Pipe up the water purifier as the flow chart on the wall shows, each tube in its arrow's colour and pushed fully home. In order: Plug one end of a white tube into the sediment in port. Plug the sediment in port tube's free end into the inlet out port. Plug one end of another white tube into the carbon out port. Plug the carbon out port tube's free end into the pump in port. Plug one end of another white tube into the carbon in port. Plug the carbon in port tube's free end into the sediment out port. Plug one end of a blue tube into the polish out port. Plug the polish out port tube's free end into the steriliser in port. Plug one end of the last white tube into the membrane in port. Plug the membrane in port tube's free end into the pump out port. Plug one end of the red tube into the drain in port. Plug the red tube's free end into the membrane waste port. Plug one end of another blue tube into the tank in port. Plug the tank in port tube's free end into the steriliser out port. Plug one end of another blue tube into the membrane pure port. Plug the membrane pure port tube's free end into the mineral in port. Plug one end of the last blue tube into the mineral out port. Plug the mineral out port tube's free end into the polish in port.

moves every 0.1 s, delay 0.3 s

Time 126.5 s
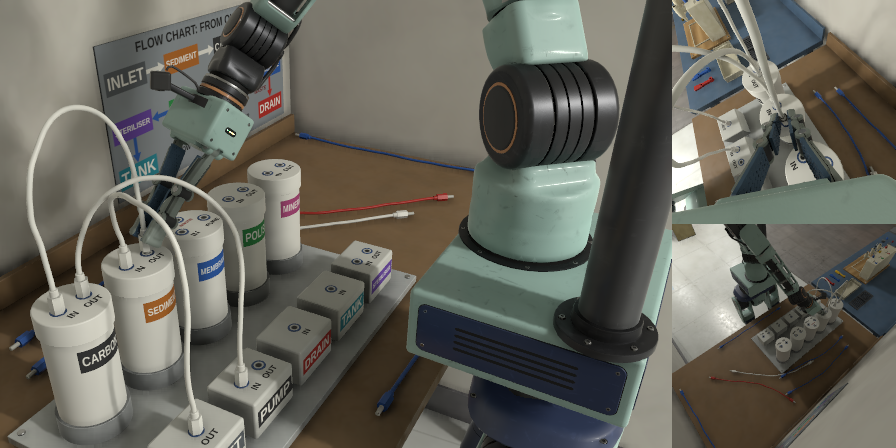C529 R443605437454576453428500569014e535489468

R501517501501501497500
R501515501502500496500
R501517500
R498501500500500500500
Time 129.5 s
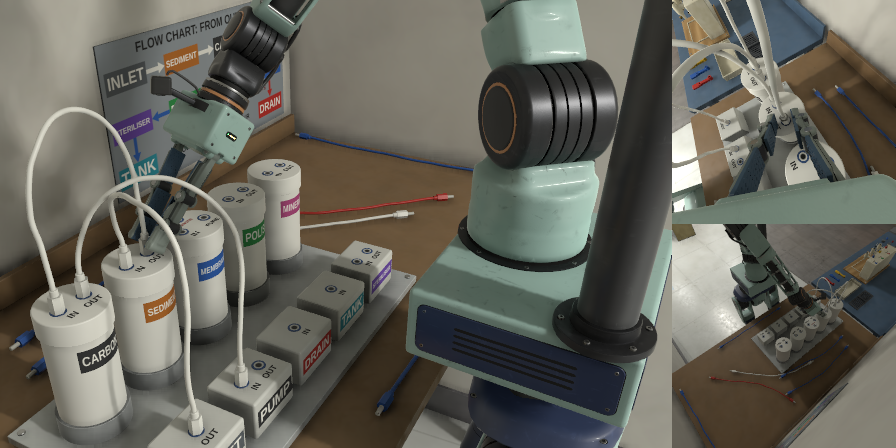C529 R444607437455576453428500569026e535490469

R501489521509503490500
R498493524510510489500
R498495524510517489500
R496496521508521489500
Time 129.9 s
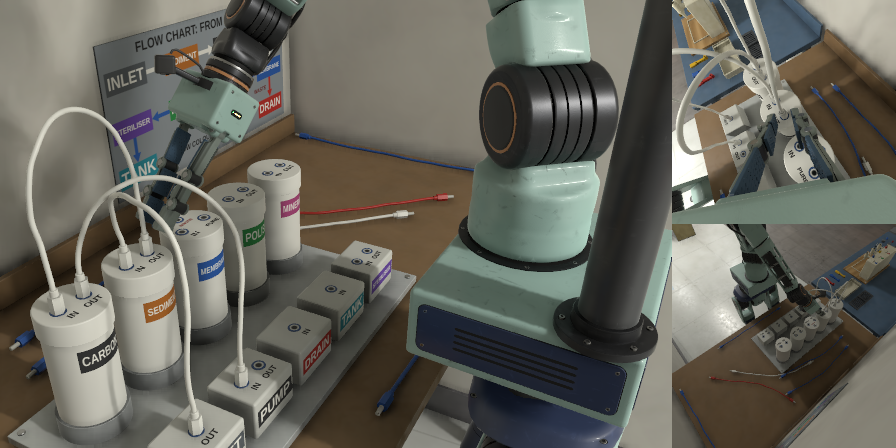C529 R446601442458579456428500569026e537484461

R494498517507522490500
R493500515506521491500
R493501513504521491500
R491502511503521491500
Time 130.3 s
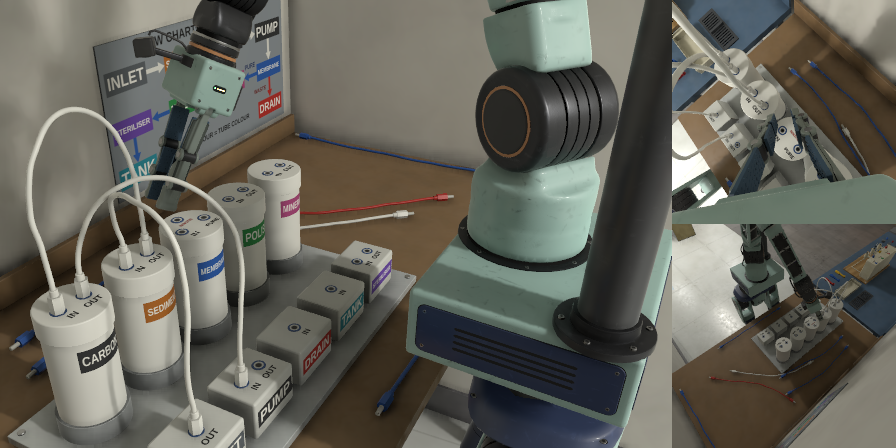C529 R445598451464590476445501584026e533478447

R490504510503521490500
R489505510503523489500
R487506509502525489500
R485508508500526489500
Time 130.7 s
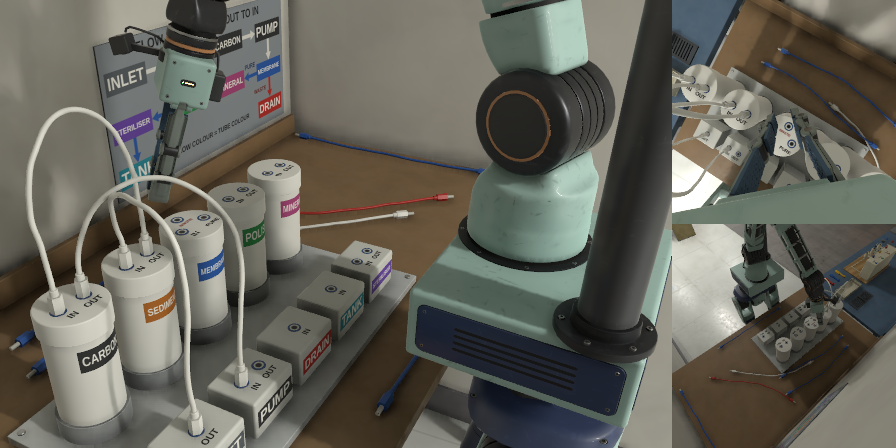C529 R442598457471595490470501595026e526478440

R484510507499527488500
R481512506497529488500
R479513505496530488500
R478516504495530488500
